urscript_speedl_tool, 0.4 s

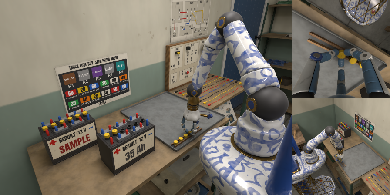R 222 633 828, 0 100 0, -77 0 -64, 17, tips 0 -16 146, 15 8 145, -15 9 146. Base. Camera 666, -2 45 90, 100 4 0

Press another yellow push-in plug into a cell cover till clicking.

speedl(in_tool([-0.001, 0.000, -0.040, 0.00, 0.00, 0.00]), a=5)
rq_move(251)
set_thumb([0.000, 0.000, 0.000])
set_index([0.000, 0.000, 0.000])
set_middle([0.000, 0.000, 0.000])
set_base([0.000, 0.000, 0.000])
